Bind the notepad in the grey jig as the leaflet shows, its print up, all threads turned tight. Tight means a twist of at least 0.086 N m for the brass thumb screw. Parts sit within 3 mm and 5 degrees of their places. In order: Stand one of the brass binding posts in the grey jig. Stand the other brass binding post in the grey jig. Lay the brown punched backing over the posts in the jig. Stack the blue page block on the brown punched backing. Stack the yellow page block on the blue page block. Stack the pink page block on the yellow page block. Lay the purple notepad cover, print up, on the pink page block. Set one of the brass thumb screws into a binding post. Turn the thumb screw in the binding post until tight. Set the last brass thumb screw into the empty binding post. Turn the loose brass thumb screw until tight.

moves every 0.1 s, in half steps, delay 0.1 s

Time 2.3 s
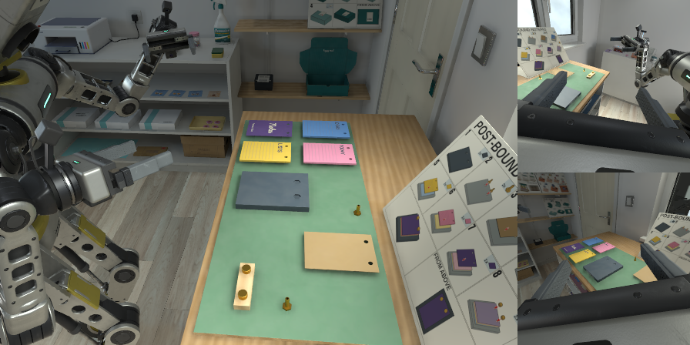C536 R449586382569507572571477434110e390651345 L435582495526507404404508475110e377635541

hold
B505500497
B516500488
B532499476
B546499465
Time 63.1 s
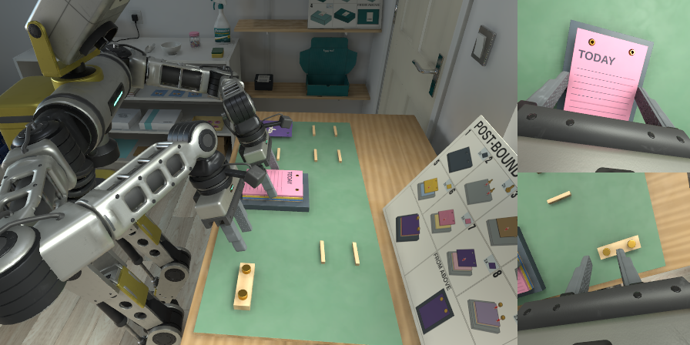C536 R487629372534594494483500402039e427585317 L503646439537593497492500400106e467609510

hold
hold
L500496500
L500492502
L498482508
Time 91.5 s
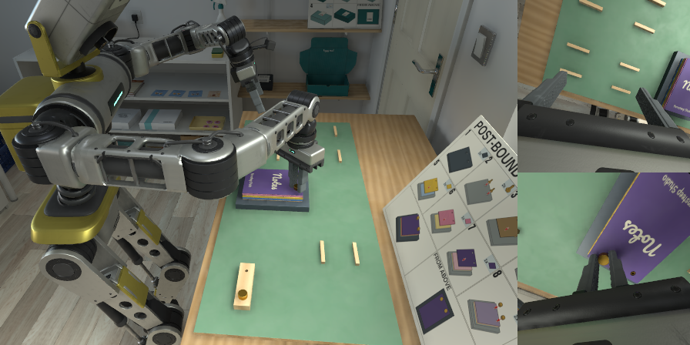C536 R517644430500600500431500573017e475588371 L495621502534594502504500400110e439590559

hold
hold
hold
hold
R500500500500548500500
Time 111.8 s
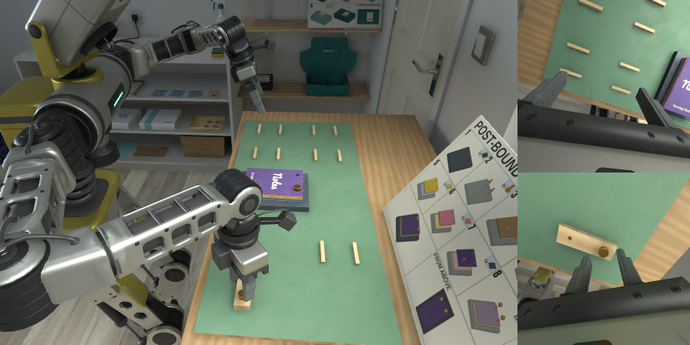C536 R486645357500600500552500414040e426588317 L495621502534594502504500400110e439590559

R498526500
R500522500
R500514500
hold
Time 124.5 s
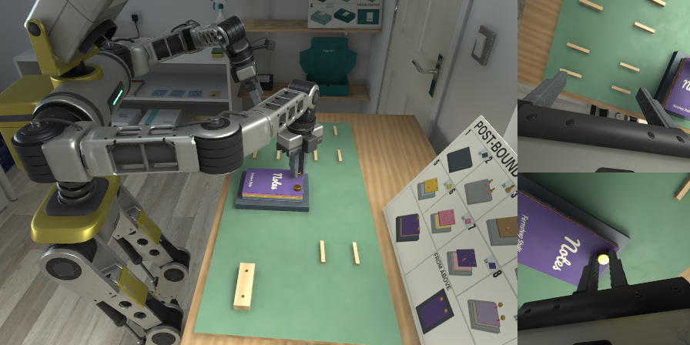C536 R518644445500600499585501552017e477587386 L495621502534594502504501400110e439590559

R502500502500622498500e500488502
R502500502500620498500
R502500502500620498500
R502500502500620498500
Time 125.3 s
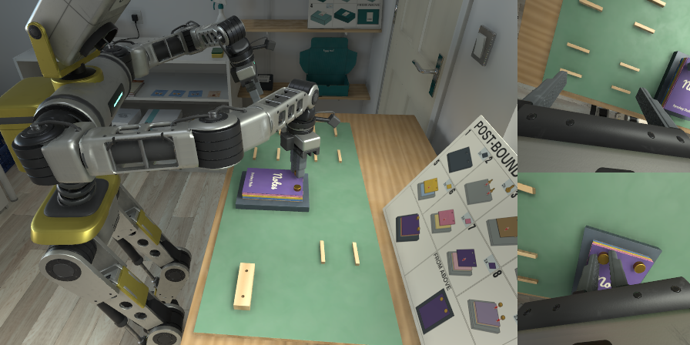C536 R518644445500600499533499406017e476584387 L495621502534594502504501400110e439590559

R502500500500620500500
R502500500500620500500
R502500500500622498500
R502500500500622498500
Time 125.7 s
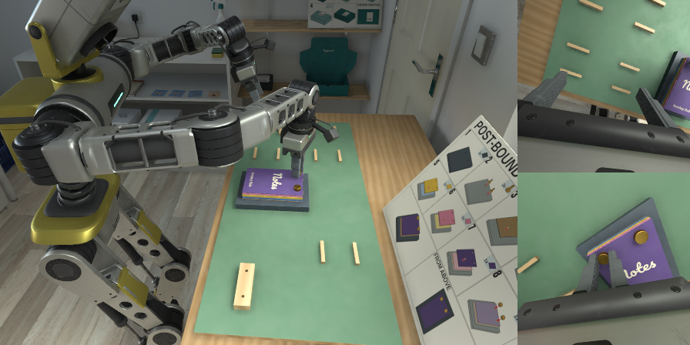C536 R518644445499600500448499414017e476584387 L495621502534594502504500400110e439590559

R502500500500620500500
R502500500500620500500
R502500500500622500500
R502500500500614500510
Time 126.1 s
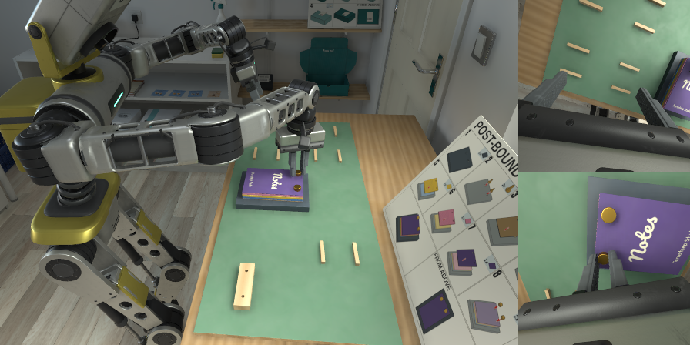C536 R518644445500600500401500487017e476583387 L495621502534594502504500400110e439590559

R502500500500572500508
R500500500
hold
hold
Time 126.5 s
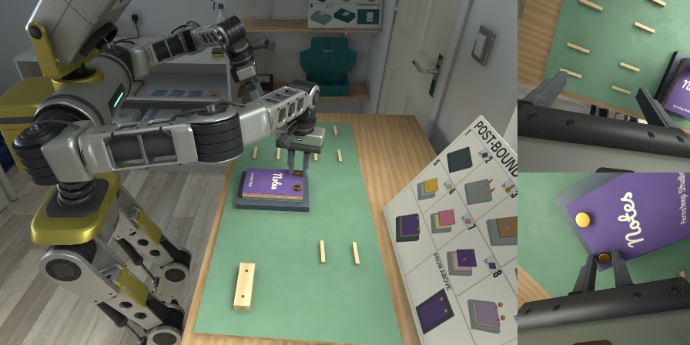C536 R518644445499600500404499529025e476582387 L495621502534594502504500400110e439590559

hold
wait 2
R500500500500452500500
R500500500500402500500
R500500500500380500500
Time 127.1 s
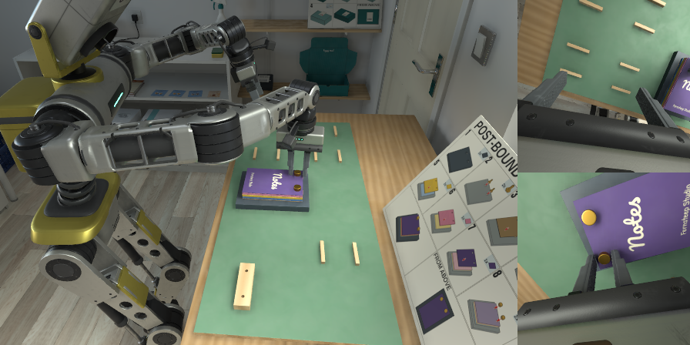C536 R518644445499600500400499506025e476582387 L495621502534594502504500400110e439590559

R500500500500380500500
R500500500500380500500
R500500500500380498500
R500502500502380500500
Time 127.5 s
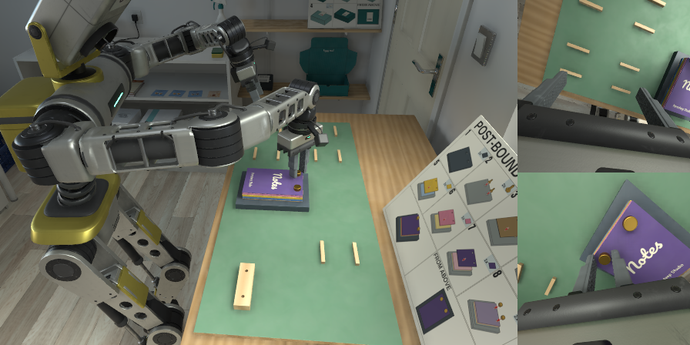C536 R518644445500600500432500426025e476583387 L495621502534594502504500400110e439590559

R500502500500380500500
R500500500500378500500
R500498500500378500500
R500500500500380500500
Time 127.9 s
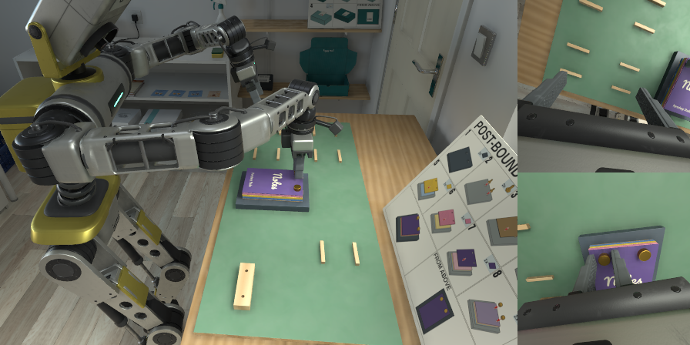C536 R518644445500600500515500401025e476585387 L495621502534594502504500400110e439590559

R500500500502380500500
R500500500502380500500
R500500500500380500500
R500500500500380500500
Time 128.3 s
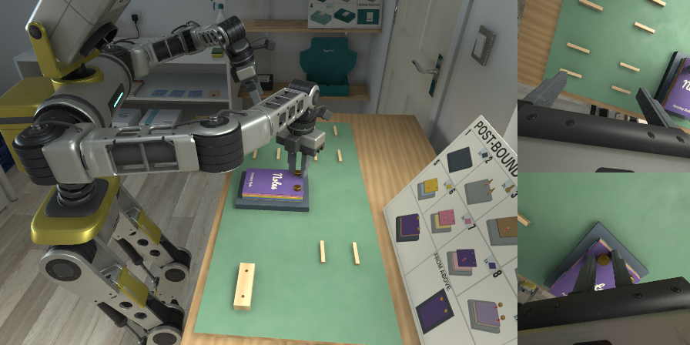C536 R518644445500600500586500449025e476586386 L495621502534594502504500400110e439590559

R500500500500378500500
R500500500500378500500
R500500500500380500500
R500500500502380500500e500498498
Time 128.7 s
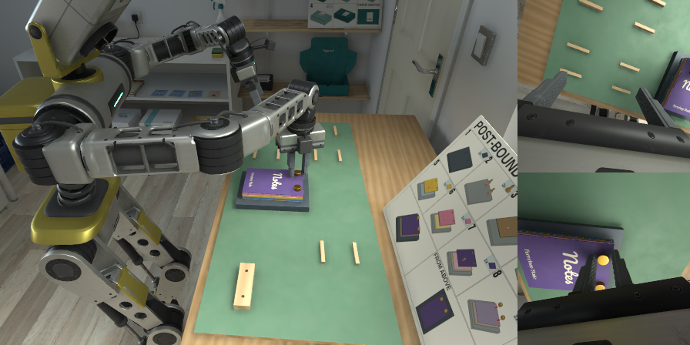C536 R518644445500600500594500535025e476587386 L495621502534594502504500400110e439590559

R500500500502380500500
R500500500500380500500
R500502500500380500500
R500500500500378500500
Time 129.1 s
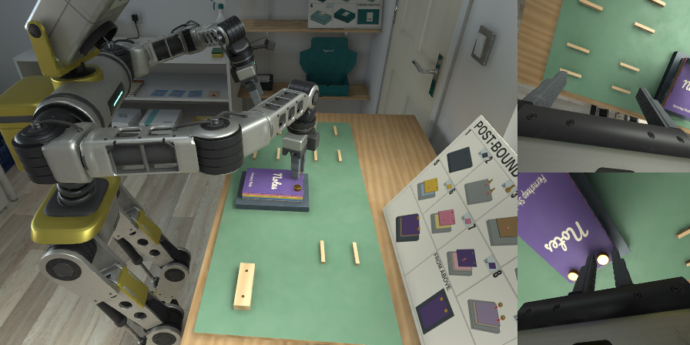C536 R518644445500600500533500595025e476587386 L495621502534594502504500400110e439590559

R500500500500378500500
R500500500500380500500
R500500500500388500488
R500500500500428500500
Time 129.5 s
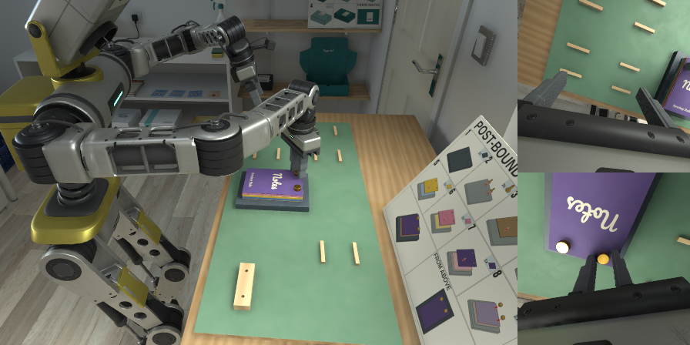C536 R518644445500600500447500585025e477587386 L495621502534594502504500400110e439590559

hold
hold
R500500500500500500494
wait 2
R500500500500550500500
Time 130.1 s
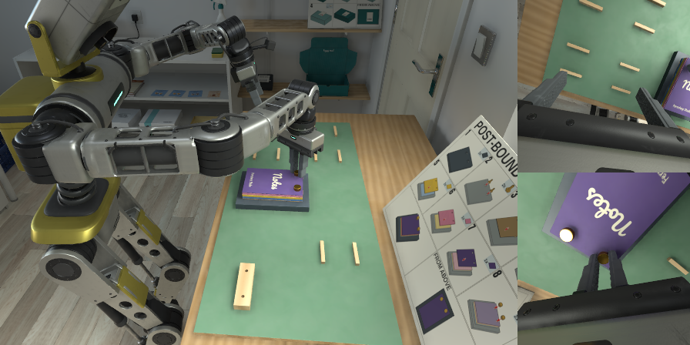C536 R518644445500600500430500572016e477588386 L495621502534594502504500400110e439590559

R500500500500600500500
R500500500500620500500
R500500500500620500500
R500500500500620500500
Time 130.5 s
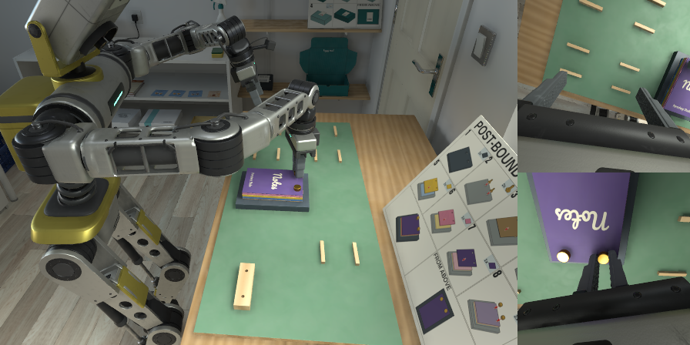C536 R518644445500600500492500600016e477587386 L495621502534594502504501400110e439590559

R500500502500620500500
R500500502500620500500
R500500502500620500500e500488502
R500500502500620500500
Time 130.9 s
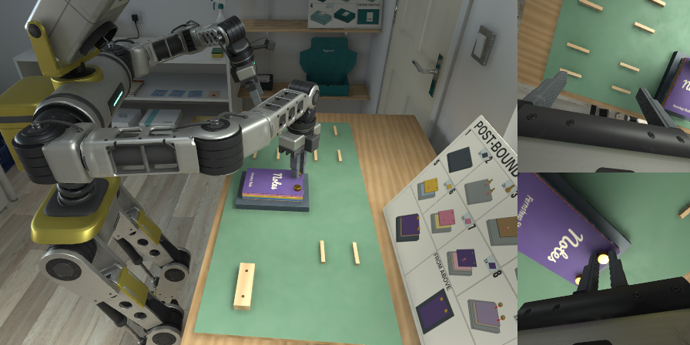C536 R518644445500600499572501569016e476587386 L495621502534594502504501400110e439590559

R500500502500622498500
R502500502500622498500
R502500502500620498500
R502500502500620498500
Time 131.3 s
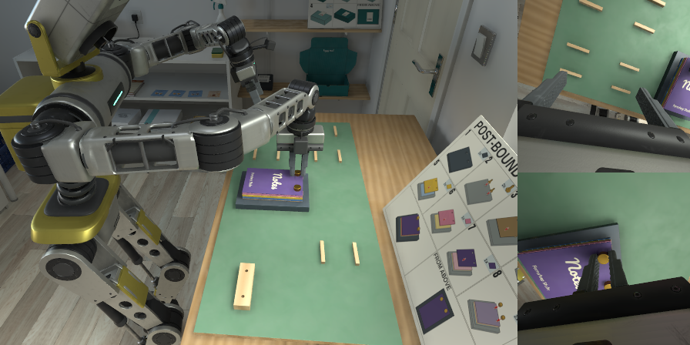C536 R518644445499600499599500488016e476585386 L495621502534594502504501400110e439590559

R502500502500620498500
R502500502502622500500
R502500500500622500500
R502500500500620498500
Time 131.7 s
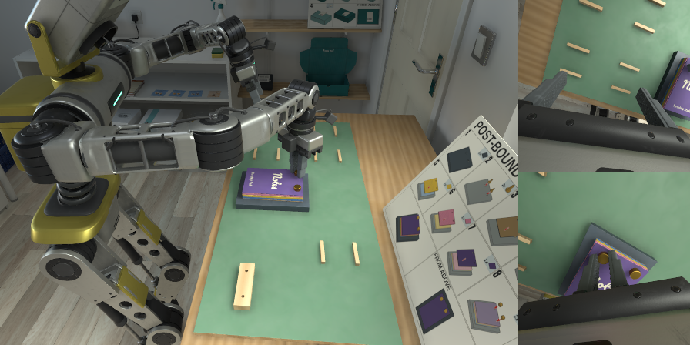C536 R518644445499600500553500415016e476585386 L495621502534594502504501400110e439590559

R502500500500620498500
R502500500500622500500
R502500500500622500500
R502500500498620500500
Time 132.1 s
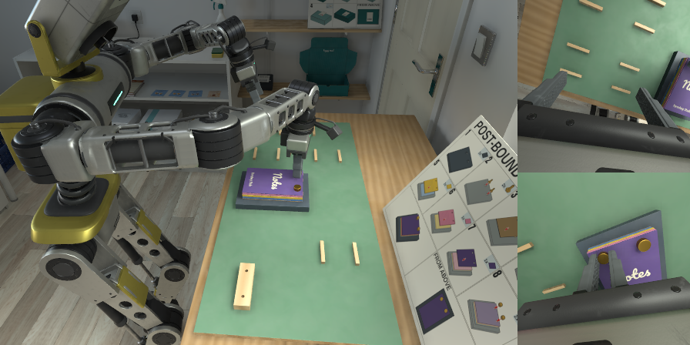C536 R518644445499600500467500406016e476584386 L495621502534594502504501400110e439590559

R502500500500620500500
R502500500500620498500
R502500500500622498500
R502500500500622500500
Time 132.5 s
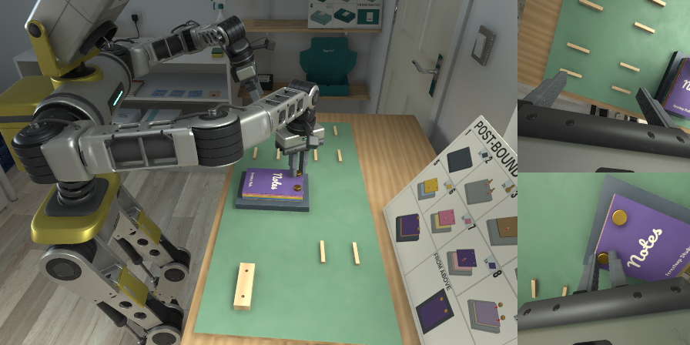C536 R518644445500600500406500465016e476583387 L495621502534594502504500400110e439590559

R502500500500612500510
R500500500498570500509
R500500500500526500500
R500502500500504500500
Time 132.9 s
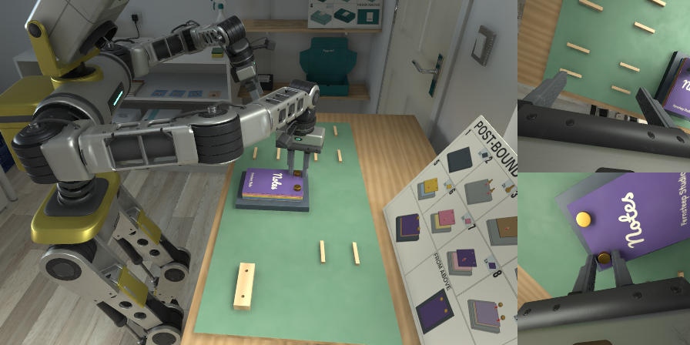C536 R518644445500600500404500529025e476582387 L495621502534594502504500400110e439590559

hold
hold
hold
R500500500500450500500
R500500500500402500500
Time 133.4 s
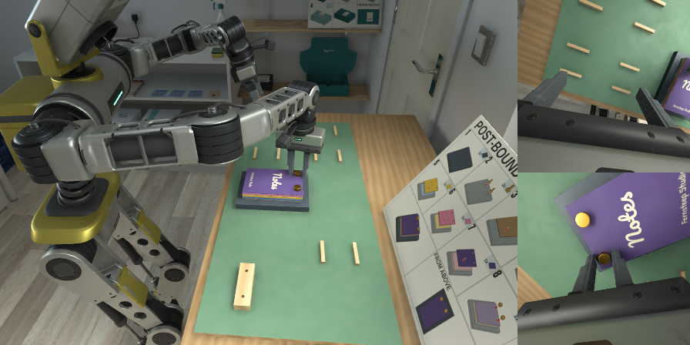C536 R518644445500600500403500526025e476583387 L495621502534594502504500400110e439590559

R500500500500382500500
R500500500500380500500
R500500500502378500500
R500500500502378500500
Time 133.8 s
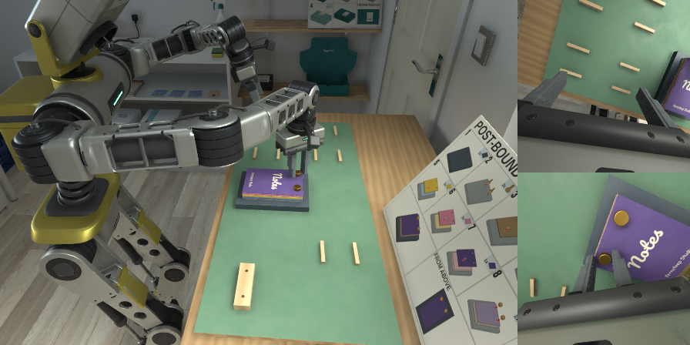C536 R518644445500600500418500443025e476584387 L495621502534594502504500400110e439590559

R500498500500380500500
R500500500500380500500
R500500500500380500500
R500500500500378500500
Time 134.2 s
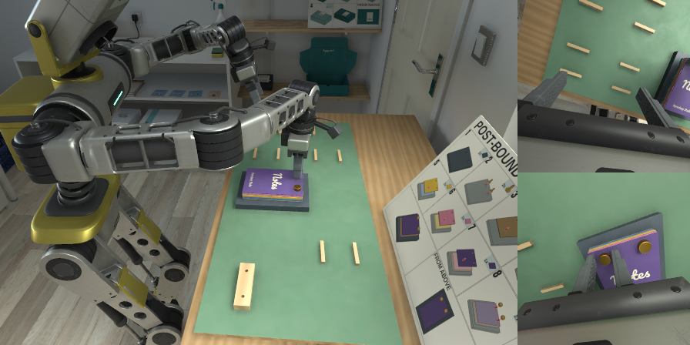C536 R518644445499600500492500400025e476585387 L495621502534594502504500400110e439590559

R500500500502378500500
R500500500502380500500
R500500498500380500500
R500500500500380500500
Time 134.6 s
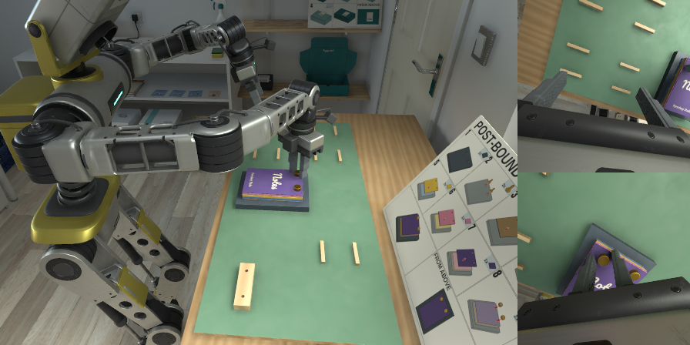C536 R518644445500600500572500431025e476586386 L495621502534594502504500400110e439590559

R500500502502380500500
R500500500502378500500
R500500498500378500500
R500500500500380500500
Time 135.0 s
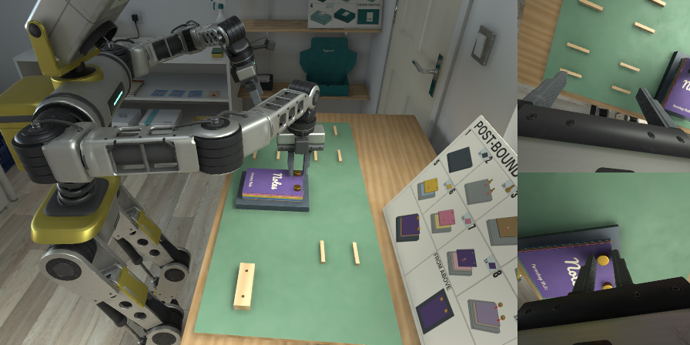C536 R518644445500600500599500513025e476587386 L495621502534594502504500400110e439590559

R500500502500380500500
R500500500500380500500
R500500500500378500500
R500500500502378500500
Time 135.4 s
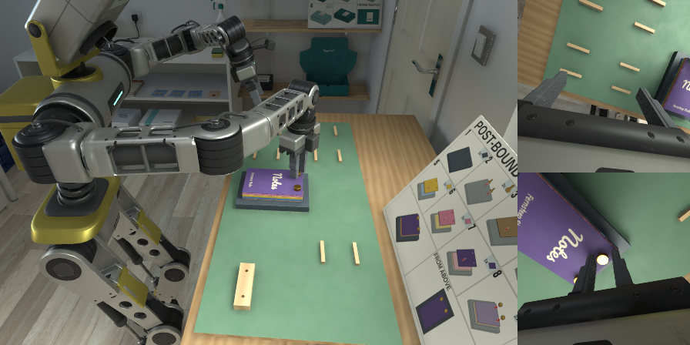C536 R518644445500600500552500585025e477587386 L495621502534594502504500400110e439590559

R500500500502380500500
R500500500500380500500
R500500500500380500500
R500500500500388500488
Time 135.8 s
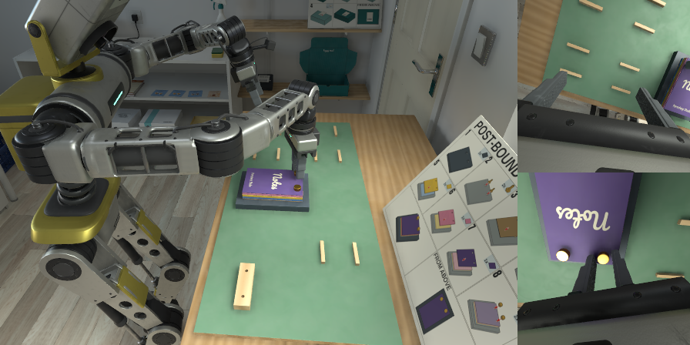C536 R518644445500600500467500594025e477588386 L495621502534594502504500400110e439590559

R500500498500428500500
R500500500500472500500
R500500500500496500494
hold
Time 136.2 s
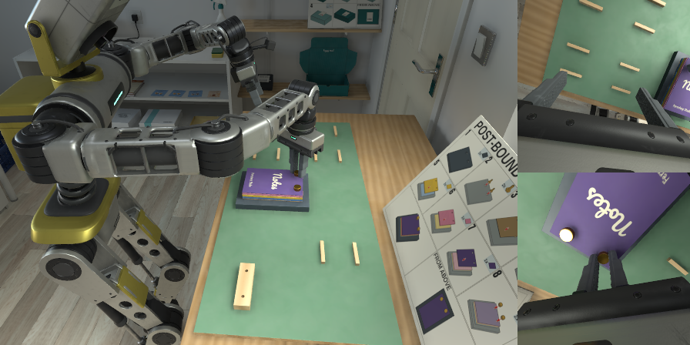C536 R518644445500600500430500572017e477588386 L495621502534594502504500400110e439590559

hold
R500500500500550500500
R500500500500598500500
R500500500500618500500e500492500
R500500500500620500500
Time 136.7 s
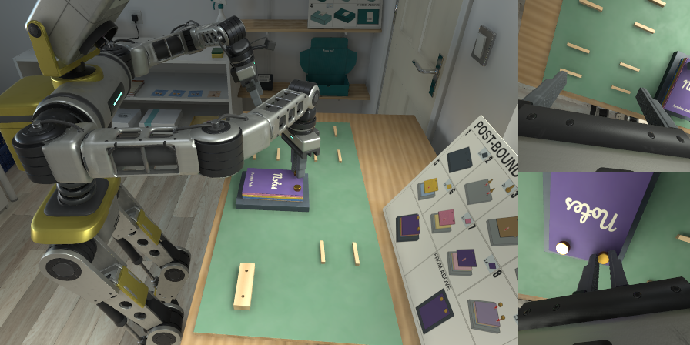C536 R518644445500600500469500595017e477588386 L495621502534594502504500400110e439590559

R500500500500622500500
R500500500500620500500
R500500502500620500500
R500500502500622500500
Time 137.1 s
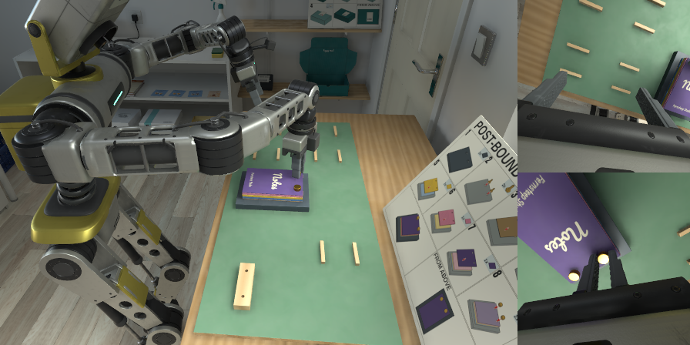C536 R518644445500600500554500584017e476587386 L495621502534594502504501400110e439590559

R500500502500622500500
R500500502500620500500
R502500502500620500500
R502500502500620498500
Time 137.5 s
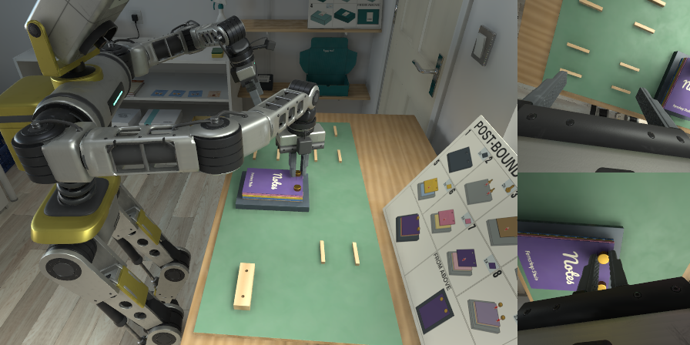C536 R518644445499600499599501510017e476586386 L495621502534594502504501400110e439590559

R502500502500620498500
R502500502500620498500e500492500
R502500502500622498500
R502500502500622498500
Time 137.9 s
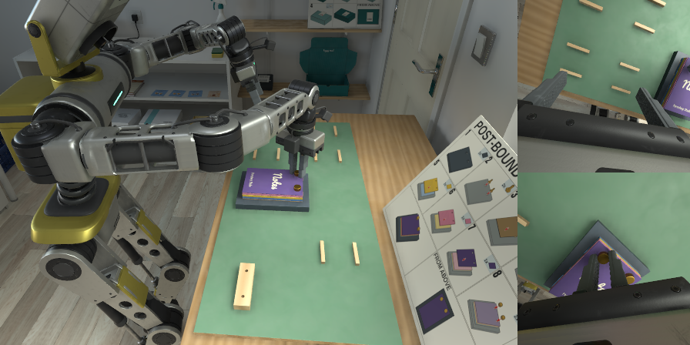C536 R518644445499600500571500430017e476586386 L495621502534594502504501400110e439590559

R504500503500620498500
R504500501500620500500
R504500501500622500500
R502500500500622498500
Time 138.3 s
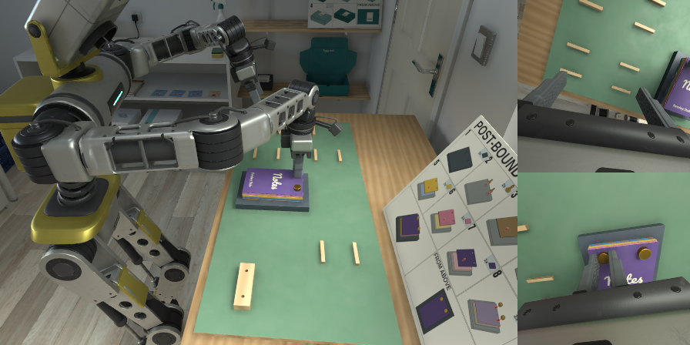C536 R518644445499600500490500401017e476585387 L495621502534594502504500400110e439590559

R502500500500620498500
R502500500500620500500
R502500500500622500500
R502500500498622500500e499486506
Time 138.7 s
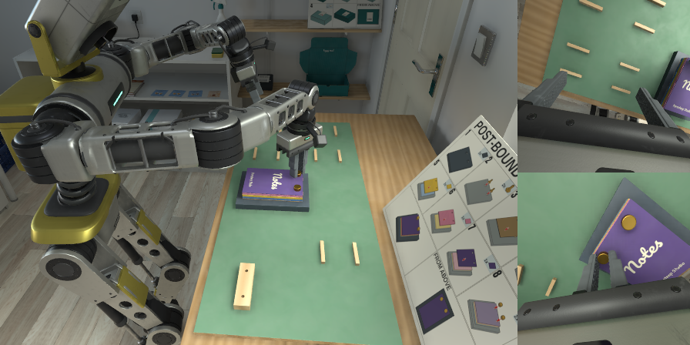C536 R518644445499600500416500445017e476584386 L495621502534594502504500400110e439590559

R502500500498620500500
R502500498500612500510
R502500498500572498508
R500500500
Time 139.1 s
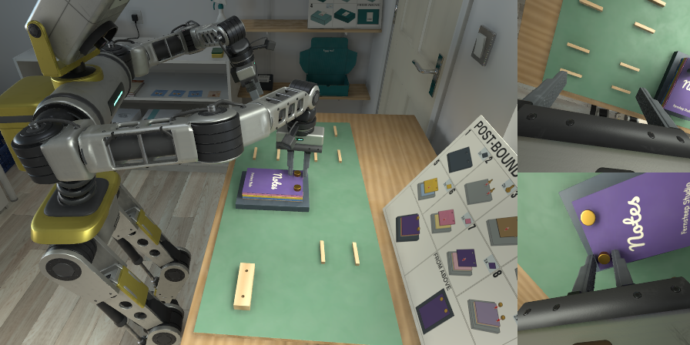C536 R518644445499600500403500525027e476582387 L495621502534594502504500400110e439590559

R498500502500504500500
hold
R500500500
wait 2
R500500500500450500500
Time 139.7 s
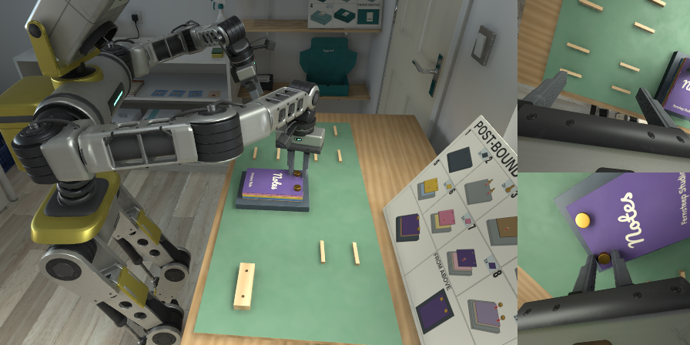C536 R518644445500600500404500530025e476582387 L495621502534594502504500400110e439590559

R500500500500400500500
R500500500500380500500
R500500500500380500500
R500502500500380500500
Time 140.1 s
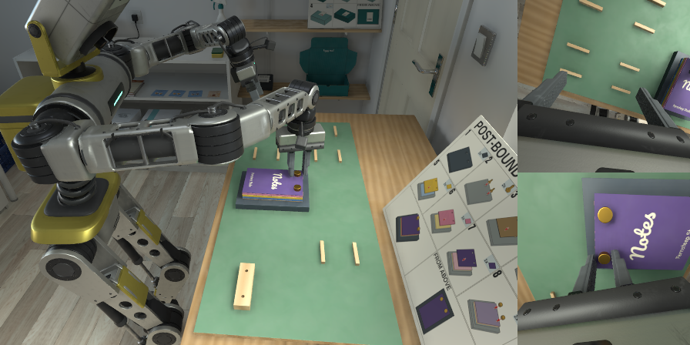C536 R518644445500600500404500473025e476583387 L495621502534594502504500400110e439590559

R500502500500380500500
R500500500500380500500
R500500500502378500500
R500500500502378500500
